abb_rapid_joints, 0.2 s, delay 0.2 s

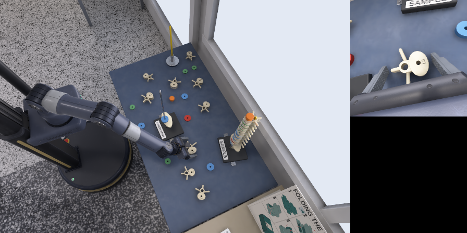R joints 40 85 42 57 34 -89, 676 -382 20, 67 5 -74, 8 -100 0, 101. Torso joints 535. Base. Camera 495 -739 1287, 12 41 -91, 94 -34 -3
MoveAbsJ [40.2,84.9,42.2,57.3,34.2,-88.5], vmax, fine, tool0;
g_MoveTo 100.6;
Set_torso [535.1];
Set_base [0.0,0.0,0.0];

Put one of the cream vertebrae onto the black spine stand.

MoveAbsJ [40.2,84.9,42.2,57.2,34.2,-88.3], vmax, fine, tool0;
g_MoveTo 59.1;
